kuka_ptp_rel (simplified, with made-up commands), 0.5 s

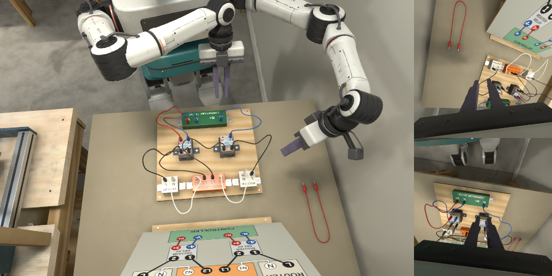R joints 112 -9 -86 103 -86 97 -57, 326 95 190, 36 -6 -93, 19 98 0, 19. L joints 103 31 -91 50 -67 100 -142, 577 229 207, -9 -29 -95, 26 -93 26, 24. Torso joints 306. Base. Camera 790 -64 930, -39 9 -91, 26 97 -2

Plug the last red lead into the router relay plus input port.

R: PTP_REL {A1 6.54, A2 1.11, A3 3.33, A4 -3.20, A5 7.00, A6 0.91, A7 -3.38}
L: PTP_REL {A1 -7.20, A2 5.10, A3 -2.26, A4 8.53, A5 -17.14, A6 -29.19, A7 -14.51}
